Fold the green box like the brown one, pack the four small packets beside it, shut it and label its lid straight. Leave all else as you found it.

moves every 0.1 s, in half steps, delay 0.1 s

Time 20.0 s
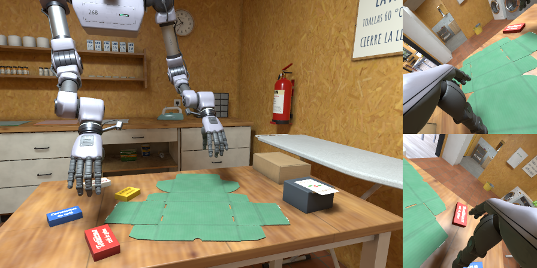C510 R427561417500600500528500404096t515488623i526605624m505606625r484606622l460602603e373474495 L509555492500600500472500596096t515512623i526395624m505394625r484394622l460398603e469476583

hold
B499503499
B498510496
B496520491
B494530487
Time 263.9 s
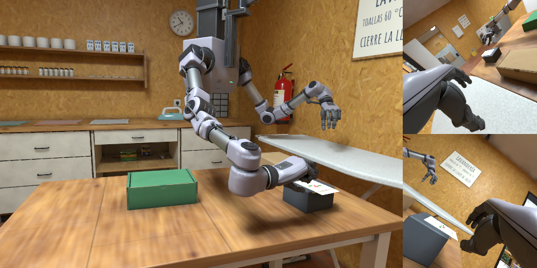C510 R578562425574561527558421521035t515522625i523572625m505572626r489540566l473537559e499516468 L658540556497597476513524596082t515502624i525405625m505405625r489460566l473463559e604533629

R500522500e485544504 L500520500e506532499
L500506500
hold
R501500498
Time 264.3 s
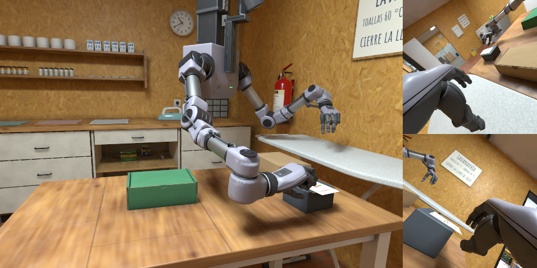C510 R578566425574562527558421521035t515522625i523572625m505572626r489540566l473537559e497524469 L658543556497597476513524596082t515502624i525405625m505405625r489460566l473463559e605539629

hold
hold
R527514510
R556526518
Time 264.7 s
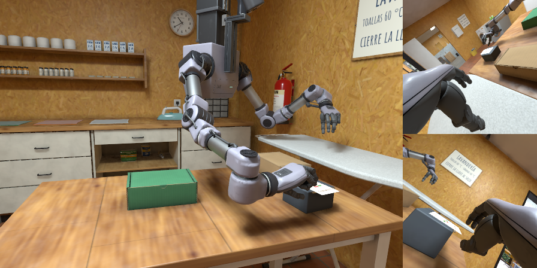C510 R579567425574562527558421521035t515522625i523572625m505572626r489540566l473537559e497523468 L658543556497597476513524596082t515502624i525405625m505405625r489460566l473463559e605539629

R562522523500498500500
R552514520
R540508517
R534504515
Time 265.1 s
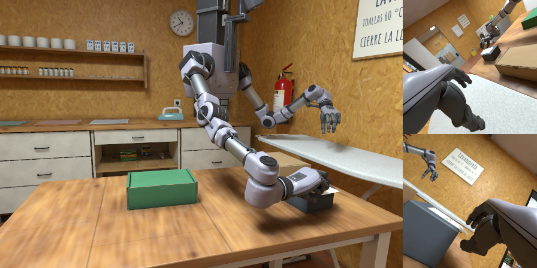C510 R591571429574561528557421521035t515522625i523572625m505572626r489540566l473537559e511519468 L658543556497597476513524596082t515502624i525405625m505405625r489460566l473463559e605539629

R521500508
hold
hold
hold
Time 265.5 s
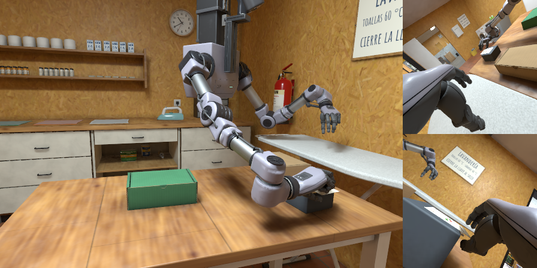C510 R595571431574562528558421522035t515522625i523572625m505572626r489540566l473537559e514519469 L658543556497597476513524596082t515502624i525405625m505405625r489460566l473463559e605539629

hold
hold
R498500499
R497500498
hold
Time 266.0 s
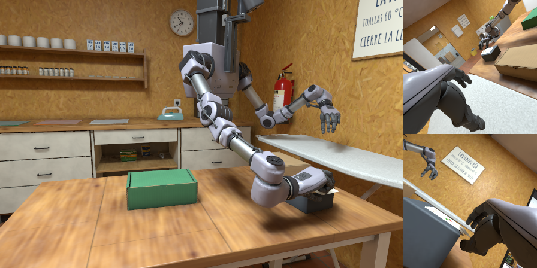C510 R594571431574562527558421522035t515522625i523572625m505572626r489540566l473537559e514519469 L658543556497597476513524596082t515502624i525405625m505405625r489460566l473463559e605539629

hold
hold
Rt500504500i500497500m500496500
Rt500506500i500495500m500495500
Rt500506500m500495500
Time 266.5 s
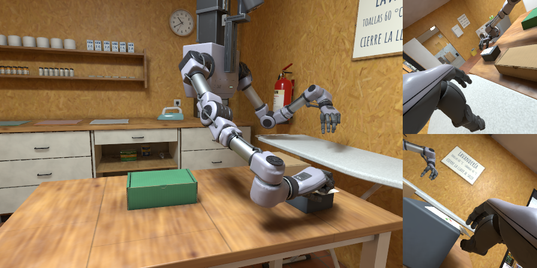C510 R594571431574562527558421522032t515524625i523571625m505570626r489540566l473537559e514519469 L658543556497597476513524596082t515502624i525405625m505405625r489460566l473463559e605539629

Rt500505500i500495500m500494500
Rt500505500i500495500m500494500
Rt500505500i500495500m500494500
Rt500505500i500495500m500494500
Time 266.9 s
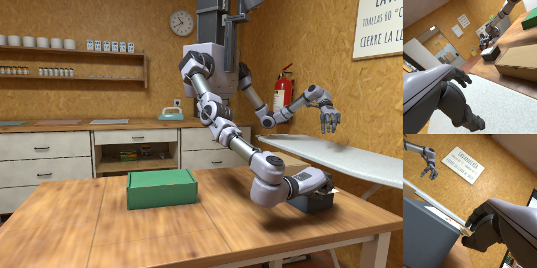C510 R594571431574562527558421522018t515531625i522564625m505563626r489540566l473537559e514519469 L658543556497597476513524596082t515502624i525405625m505405625r489460566l473463559e605539629

Rt500505500i500495500m500494500
Rt500505500i500495500m500494500
Rt500505500i500495500m500494500
Rt500505500i499495500m500494500
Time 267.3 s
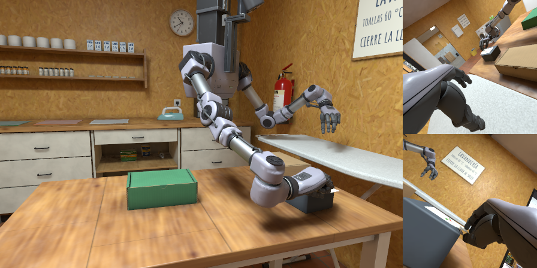C510 R594571431574562527558421522005t515536625i521558625m505555626r489540566l473537559e514519469 L658543556497597476513524596082t515502624i525405625m505405625r489460566l473463559e605539629

Rt500506500i499495500
Rt500502499i500496500m500498499
Rt500506498i500498499m500496497r500500499
Rt501510496i500497498m500493496r500500497l500500498
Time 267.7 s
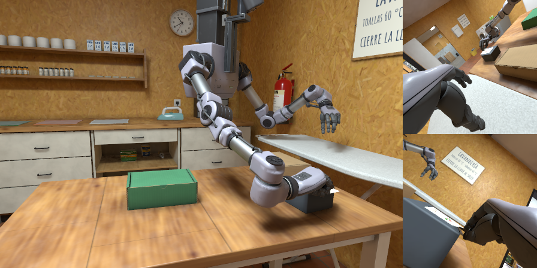C510 R594571430574562527558421522000t515539625i521554626m505553626r489540566l473537559e514519469 L658543556497597476513524596082t515502624i525405625m505405625r489460566l473463559e605539629

Rm500494497
Rr500500497l500500497
Rt501507498r500500497
Rm500493497l500500498
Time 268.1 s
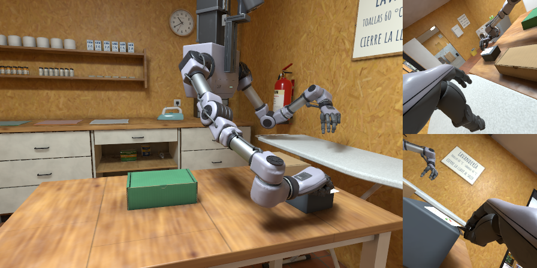C510 R594571430574562527558421522000t515541624i521554625m505553626r489540563l473537557e514519469 L658543556497597476513524596082t515502624i525405625m505405625r489460566l473463559e605539629

Rr500500497l500500498
Ri500497499l500500498
R497494500r500501497l500501498
R498478503
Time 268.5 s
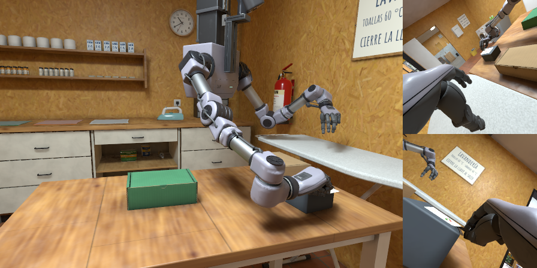C510 R594570431574562527558421522000t515541624i521554625m505553626r488541559l473537554e512520470 L658543556497597476513524596082t515502624i525405625m505405625r489460566l473463559e605539629

R495462506
R492452511t501507497r500501498l500501498
R492448514
R491446516
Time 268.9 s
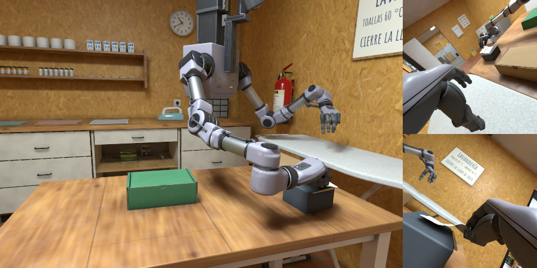C510 R593563432573562527558422522000t515541624i521554625m505551625r488542557l473539552e503527473 L658543556497597476513524596082t515502624i525405625m505405625r489460566l473463559e605539629

R493442517t500506498m500497498r500501499l500501499
R491436516t500505499i500498499m500498499r500500501l500501500
R488428516l500500501
R488424516
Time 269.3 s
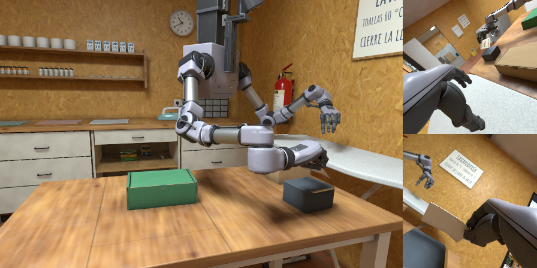C510 R591550436574562527558422522000t515541624i521554625m505551625r488542557l472540551e491530474 L658543556497597476513524596082t515502624i525405625m505405625r489460566l473463559e605539629

R491442513m500497498r500500501
R495472506
hold
hold
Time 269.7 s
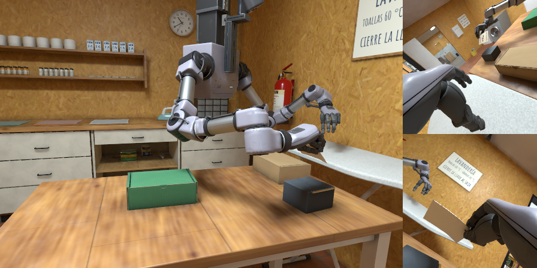C510 R590540438574562527558421522000t515541624i521554625m505552625r488542558l472539552e484528473 L658543556497597476513524596082t515502624i525405625m505405625r489460566l473463559e605539629

hold
B499498499
B495493495
B489487491
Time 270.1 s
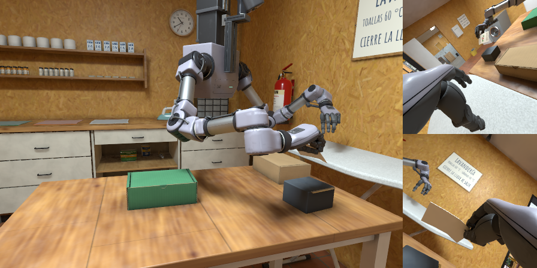C510 R589540438574562527558421521000t515541624i521554625m505552625r488542558l472539552e484528473 L657543555497597476513524596082t515502624i525405625m505405625r489460566l473463559e604539629

Rt499504498l500500501 B483480486
B478472481
B473466476
B468461473
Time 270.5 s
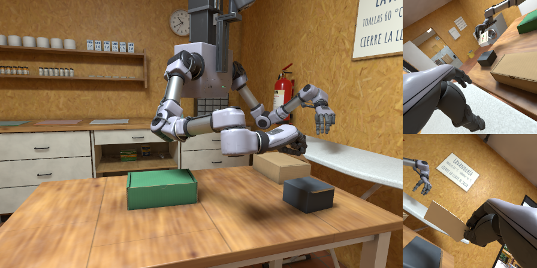C510 R570540431575562524559421519000t515541624i521554625m505551625r488542558l473539553e469528472 L644543545496597477517524596082t515502624i525405625m505405625r489460566l473463559e596539622

B465457470
B462454467
B459451465
B456448463
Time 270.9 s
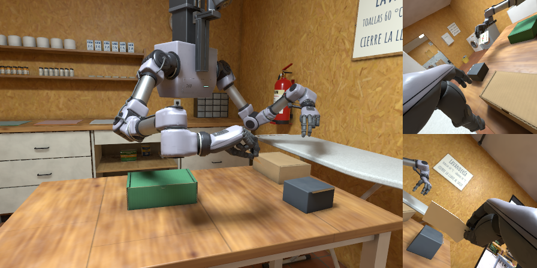C510 R531540420577561516560421513000t515541624i521554625m505551625r488542558l472539553e436528470 L615543527494597477526524593082t515502624i525405625m505405625r489460566l473463559e576539609

B456447462
B456447462
B456447462
B457448463
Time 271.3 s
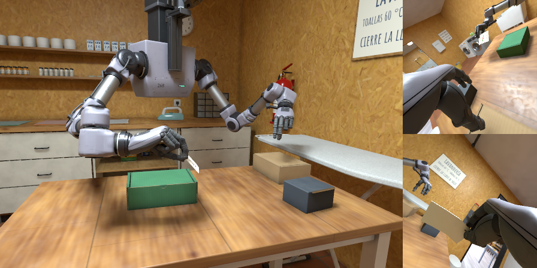C510 R482540412578562508561421506000t515541624i521554625m505551625r488542558l472539553e394528473 L578543509491597478537524590082t515502624i525405625m505405625r489460566l473463559e549539594

B458450465
B462454468
B465458470
B470463474
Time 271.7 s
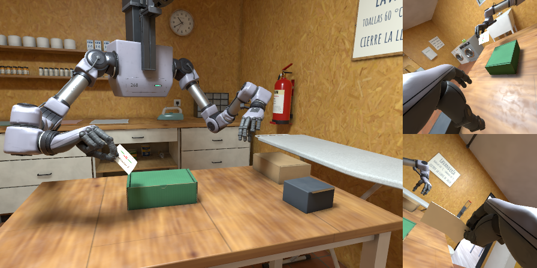C510 R437540410579562499562421500000t515541624i521554625m505551625r488542558l472539553e355528480 L543543496489597479546524586082t515502624i525405625m505405625r489460566l473463559e522539584

B474468477
B479474481
B484480486
B490487491
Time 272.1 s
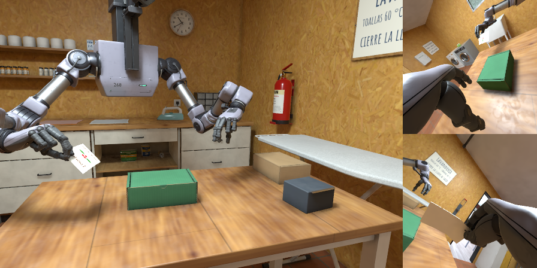C510 R409540411578562494562421496000t515541624i521554625m505551625r488542558l472539553e330528486 L520543490487597480552524582082t515502624i525405625m505405625r489460566l473463559e504539579

hold
hold
hold
hold
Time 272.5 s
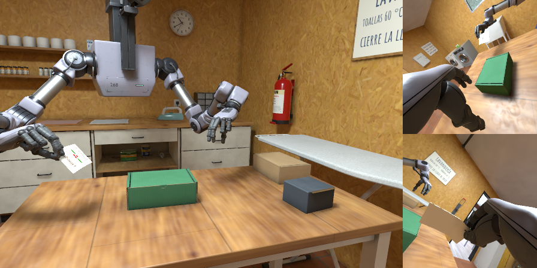C510 R405540411579562493561421495000t515541624i521554625m505551625r488542558l472539553e324528488 L517543489487597480552524582082t515502624i525405625m505405625r489460566l473463559e500539578

hold
hold
hold
hold
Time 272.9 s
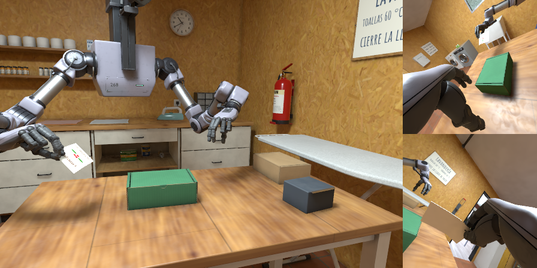C510 R405540411578562493561421495000t515541624i521554625m505551625r488542558l472539553e325528488 L517543489487597480552524582082t515502624i525405625m505405625r489460566l473463559e500539578

Lt510493502i501494499m500498500r500500501
Lt541470497i502482494m500486500r500500513l500500504
Lt557443482i504465483m500467495r499483542l500496524
Lt543423462i504463477m500456486r495435551l493463544
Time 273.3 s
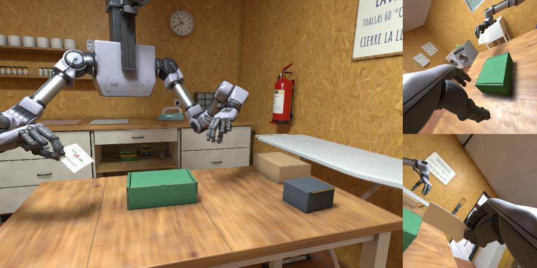C510 R405540411578562493561421495000t515541624i521554625m505551625r488542558l472539553e325528488 L517543489487597480552524582076t543486625i526393622m505396626r489461574l473463562e500539578

Lt502422453i503476483m500463482r492404522l485427529
Li501489491r492413488l484425503
Lt480475485i501493493m500490491
Lm500493493r499487490
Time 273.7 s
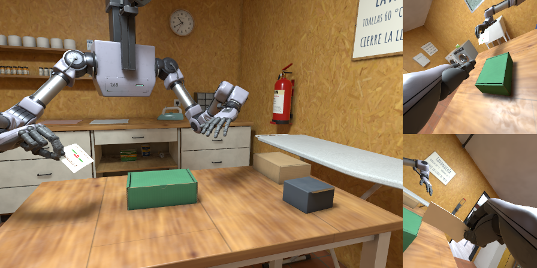C510 R405540411578562493561421495000t515541624i521554625m505551625r488542558l472539553e325528488 L517543489487597480552524582029t563401576i530361602m505353608r481362605l458390596e500539578

R503500502 Lt495497499r500497496l499493494
R534506517500494500500 L501514491500510500500r500498497l499495495
R575516539500488500500 L501530481500522500500r500498497
R600520550498484499500 L502536474500528500500r500498497
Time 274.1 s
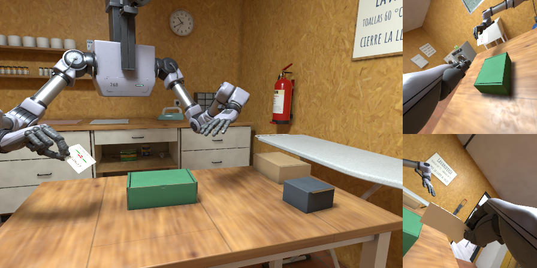C510 R410541414579562496562421497000t515541624i521554625m505551625r488542558l472539553e326530488 L517546488486597481556524579029t556396574i530357597m505347602r480357600l456379586e500539576

R605518553498482499500 L499538474499530502500
R599518551500484500500t499506498 L499538474499528502500
R602520554500484500500i500497499l500500499 L499538474500528500500
R602518554498482499500t499507498r500500499 L499538474500528500500
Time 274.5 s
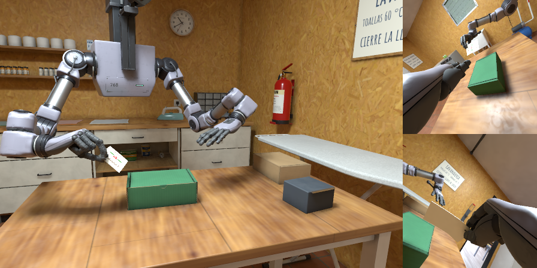C510 R432545426579561505561421505000t515541624i521554625m505551625r488542558l472539553e343538492 L517554482481597484572525565029t556396574i530357597m505347602r480358601l456378585e499536566

R599518551498482499500l500501498 L500538473500528500500
R599520551500484500500r500500498 L500538473500528500500
R603518552500484500500m500496498 L499538474500530500500
R602518554498482499500 L500538476500530500500
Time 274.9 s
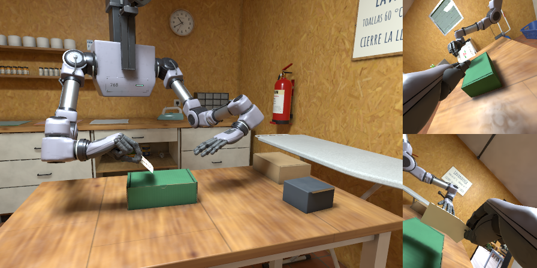C510 R454549438578561515559420513000t514541624i521554625m505552625r488542556l472540551e363541495 L516562477478597488584525548029t556396574i530357597m505347602r480358601l456378585e498529554

R597518550498484499500 L499536474499528502500
R564512534500490500500 L497524483498518499500
R525504513
Rt500505498m500497499r500501500
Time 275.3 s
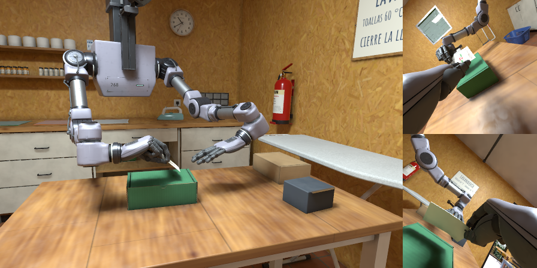C510 R472552447577560522557420519000t514541624i521554625m505552625r488542556l472540551e381539498 L516568472476597491591526532029t556396574i530357597m505347602r480358601l456378585e499516540

Rt500504499r500500501
Ri500498499l500500501
Rr500499502
Rl500499502
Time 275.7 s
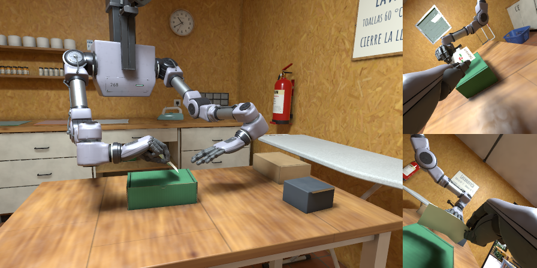C510 R471552447577560522557420519000t515541624i521554625m505552626r488542557l472540552e381539498 L516568473476597491591525533029t556396574i530357597m505347602r480358601l456378585e499516541

hold
R501500498
hold
hold
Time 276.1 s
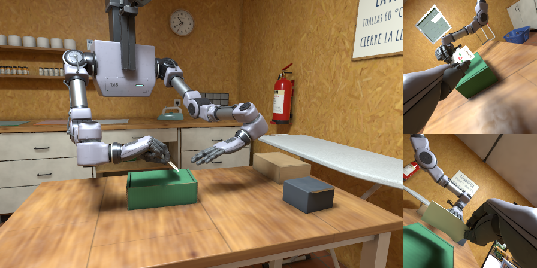C510 R471552447577560522557420519000t515541624i521554625m505552626r488542558l472539553e381539498 L516569473476597491591525533029t556396574i530357597m505347602r480358601l456378585e499516541

hold
R499522502499502504500 L484510491
R499542502498502506500 L470520483
R493546503500500507500 L469520485
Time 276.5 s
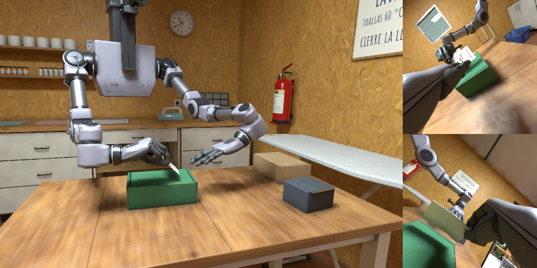C510 R471556447576562521559421519000t515541624i521554625m505552626r488542558l472539553e381539498 L514570471476597491591525533029t556396574i530357597m505347602r480358601l456378585e498517540

R490538500498498506500 L481512489
R486530499499496504500
R484522498500494503500 L498502499
R488512499499494502500
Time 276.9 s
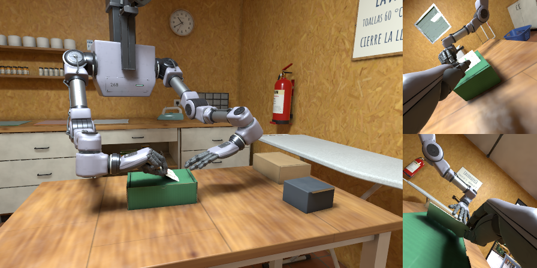C510 R469564447573564523561424520000t515541624i521554625m505552626r488542558l472539553e381539498 L510572469476597491591525533029t556396574i530357597m505347602r480358601l456378585e495517539

R496504499
hold
hold
L463512490
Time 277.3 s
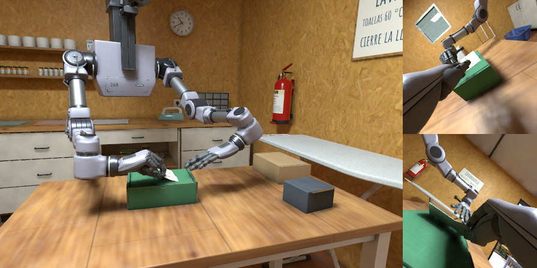C510 R468565447572565524561424522000t515541624i521554625m505552626r488542558l473539553e380538496 L510573470476597491591525533029t556396574i530357597m505347602r480358601l456378585e495517539

L430524481
L427530482
L451528486
L479526492
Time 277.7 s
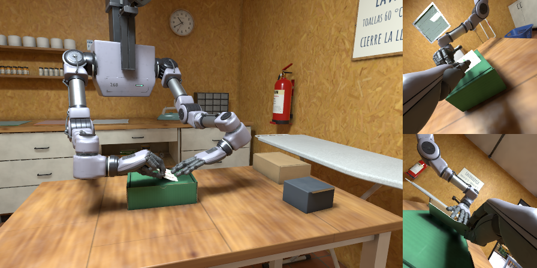C510 R467565447572565524561424522000t515541624i521554625m505552626r488542558l472539553e380538496 L498578466476597491591525533029t556396574i530357597m505347602r480358601l456378585e488523539

L494528498
L499528502
L502526501
Rt500506498i500499500 L502518501
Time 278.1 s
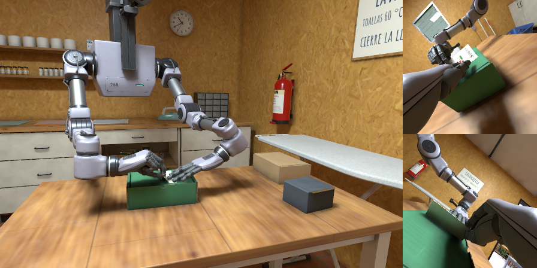C510 R468565447572565524561424522000t515541624i521554624m505552626r488542558l472539553e380538496 L496583466475596491591526533031t556396574i530356596m505345600r480356598l456378585e487523538

Lr500499498
Rm500496498 Lm500504505
Rt500507498i500498500l500500499 Li500503504r500500499
Rt500508497i500497499m500495497r500501499l500501499 Lm500505506r500500498
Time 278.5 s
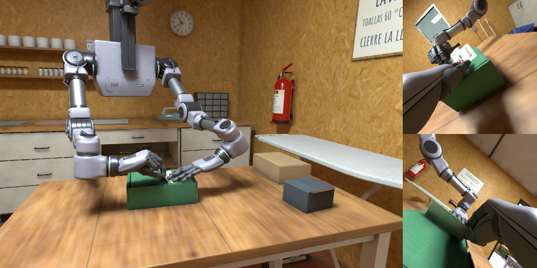C510 R468565447572565524561424522000t515541624i521554625m505552626r488542558l472539553e380538496 L496584465474596490591528532032t556396574i531355594m505344598r480354597l456378585e488521537

Rl500501498 Li499504505r500500499
Rt500505498i500499499m500497498l500500499 Lm500506507r500500498
Rt500502500i500500501m500499500r500499500l500499500 Lr500500498
Rt500499500i500501500m500501500r500499501l500499501 Lm500507508r500500498
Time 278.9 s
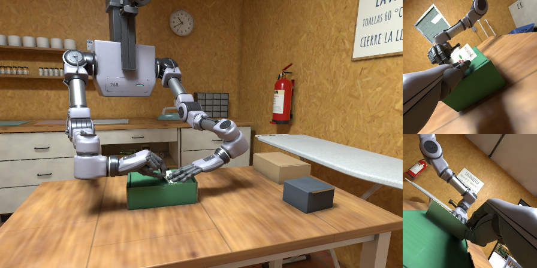C510 R468565447572565524561424522000t515541624i521554625m505552625r488543557l472540551e380538496 L496584465474596490591528532031t556396574i531355595m505344599r480355597l456378585e488521537

Ri500501500m500501500 Li499504505r500498496
Rt500499500m500501500 Lm500508508r500498495
Rt500499500i500502500m500502500 Li499505505r500497494
Rt500497500i500504500m500504500 Li499505506m500508509r500498495
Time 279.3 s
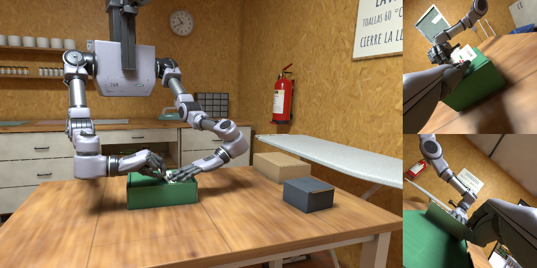C510 R468564447572565524561424522000t515539625i521555625m505553626r488542558l473539552e380538496 L496584465474596490590528532031t556396574i530355595m505345599r480353595l456378585e488521537

Rt500493500i501507501m500508500r500499502l500500502 Li499506506r500502502
Rt500491500i501507501m500508500r500499505l500499504 Lr500501503
Rt500491499i500504500r500499506l500499505 Lm500509510
Rt499494499r500499505l500499504 Lr500502503
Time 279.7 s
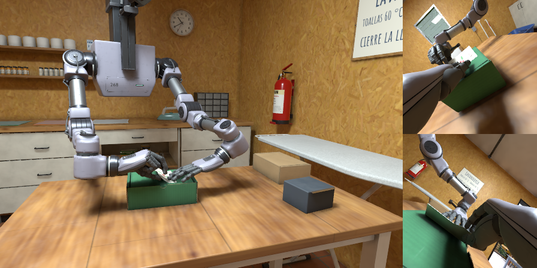C510 R468564447572565524561424522017t516530624i522562626m505562625r489541562l473538556e380538496 L496583465474596490590528532030t555396574i530356596m505345600r480353594l456378585e488521537

Rl500499503 Li499506506m500510510
Rr500500502 Li499506507
Rt499501500 Lm500510510
Rr500500501l500500501 Li499506507m500510510
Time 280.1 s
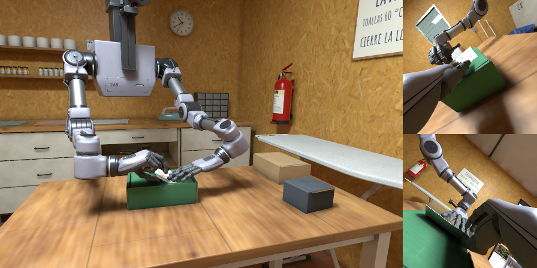C510 R468565447572565524561424522020t515527624i522562625m505563626r489540566l473537559e380538496 L496583465473596490590528532030t555396574i530356596m505346601r480355597l456378585e488521537

Rt499502500
Rt499503500 Lm500510510
hold
Rt499502500 Lm500510511
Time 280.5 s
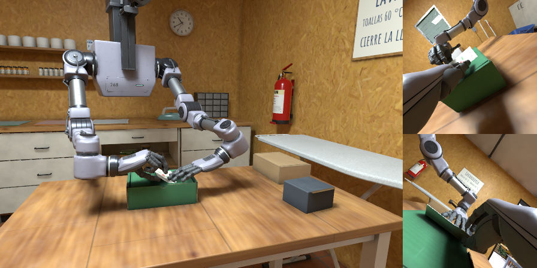C510 R468565447572565524561424522018t515530624i522562625m505563626r489540566l473537560e380538496 L496583465473596490590529532030t555396574i530357597m505346601r480355597l456378585e488521537

Rt500502501
hold
R499502502 Lm500510510
R499502504 Lm500511511
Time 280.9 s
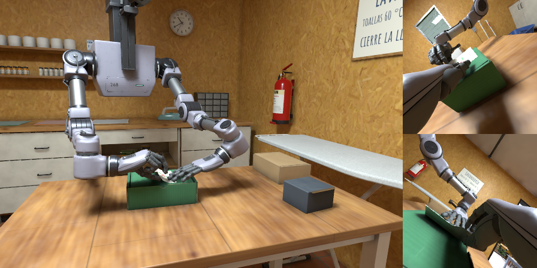C510 R468564447572565524561424522016t515532625i522562625m505563626r489540566l473537560e380538496 L496583465473596490590529532030t555396574i530357597m505346601r480355597l456378585e488521537

Lm500511510
R500500503 Lm500510510
Lm500511510
Rt500500499
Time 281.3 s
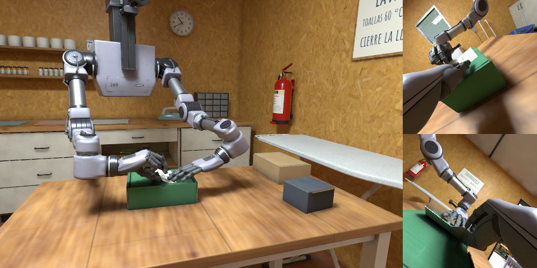C510 R467565447572565523561424522016t514532625i522562625m505563626r489540566l473537560e380538497 L496583465473596490590529532029t555396574i530357597m505346601r480355597l456378585e488521537

Rt501500499
R496500499 Lm500511511
R490500493
R485500487
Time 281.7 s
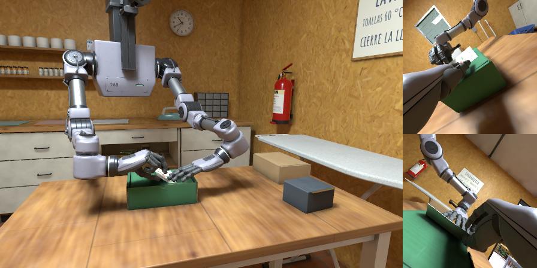C510 R467565447572565524561424522017t515531624i522562625m505563626r489540566l473537560e380538496 L496583465473596490590529532029t555396574i530357597m505346601r480355597l456378585e488521537

R482498484 L502512504
R475494480 Li499506506
R470496476t499500500
R468498479499502504500
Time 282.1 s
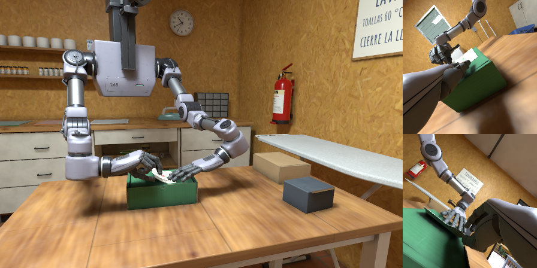C510 R463564443572565524561424522016t515532624i522562625m505563626r489540566l473537560e378537494 L496583465473596490590529532029t555396574i530357597m505347602r480355597l456378585e488521537

R464498489498504513500
R460498511495508524500 Lm500511512
R459496530491514536500 Li499505505
R460498538491516540500
